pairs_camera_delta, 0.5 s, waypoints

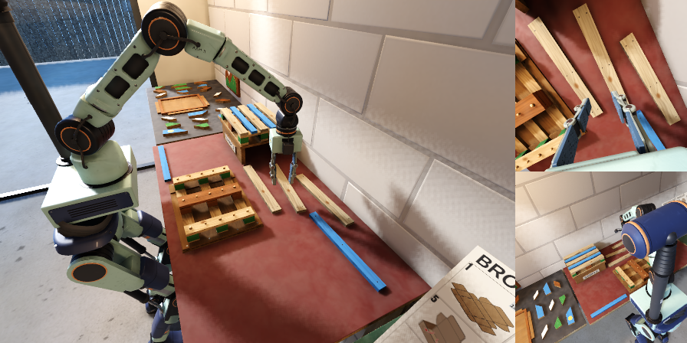R 89 23 878, 0 81 59, 99 -7 9, 48. Base. Camera 630, -1 -81 -59

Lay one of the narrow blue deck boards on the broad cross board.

position x=+50 y=-7 z=+40 rotation rx=+0.0 ry=-15.8 rz=-11.6
